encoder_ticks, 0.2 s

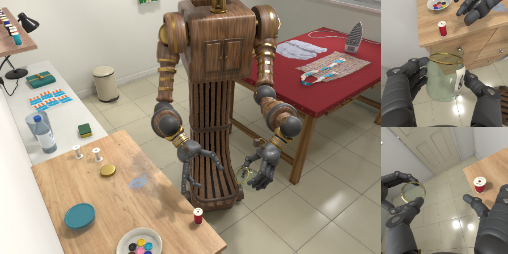R joints 25 12 95 -137 71 -92, 719 -198 131, 69 49 -54, 29 -86 -41, 81, tips 0 -53 145, 23 103 129, 0 46 147, -23 102 129. L joints 45 -13 62 -149 83 -163, 736 -48 109, 27 -68 -68, -96 -19 -20, 67, tips 0 43 145, 23 -39 147, 0 -41 147, -23 -41 147. Torso joints 855. Camera 1424 -360 895, -79 12 -60, 17 98 -3
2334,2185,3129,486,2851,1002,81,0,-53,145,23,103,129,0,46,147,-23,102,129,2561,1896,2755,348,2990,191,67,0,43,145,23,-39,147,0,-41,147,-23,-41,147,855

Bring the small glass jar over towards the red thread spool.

2340,2185,3114,408,2832,956,70,0,-48,145,23,103,129,0,40,147,-23,102,129,2560,1895,2757,347,2990,192,52,0,10,137,23,-17,143,0,-20,144,-23,-21,144,855
